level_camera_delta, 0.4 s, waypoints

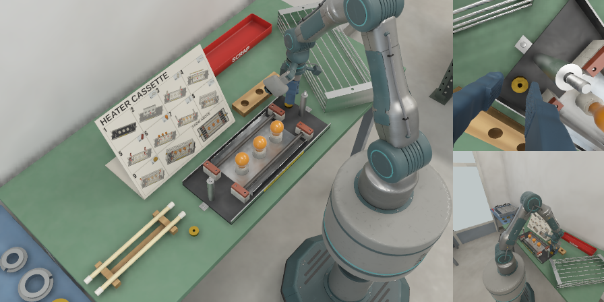R 197 1291 1129, -4 99 -12, -32 -13 -94, 38. Base. Camera 1347, -1 82 58, 100 2 0

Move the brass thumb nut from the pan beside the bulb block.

R497504497501498500500 B500500500
